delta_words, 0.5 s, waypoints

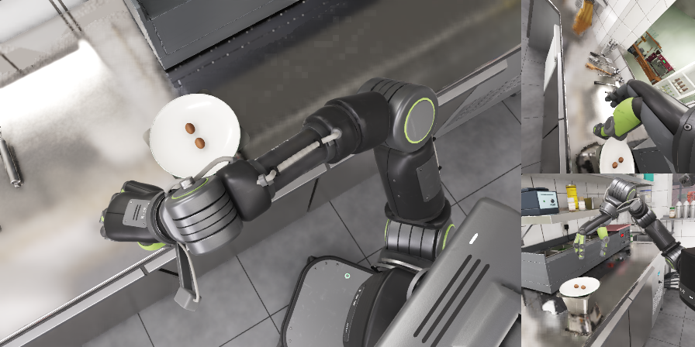R -202 641 100, -8 100 -1, -97 -8 22, 51, tips 16 16 114, 25 83 114, 6 82 114, -11 81 111, -29 85 97. Camera 1843, -4 96 29, 100 4 0

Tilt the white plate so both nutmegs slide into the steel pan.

R left 20 down 60 away 80 tipnear 1 ccw 19 tipleft 10 close 25t500511499i500493500m500489499r500488500l501485503
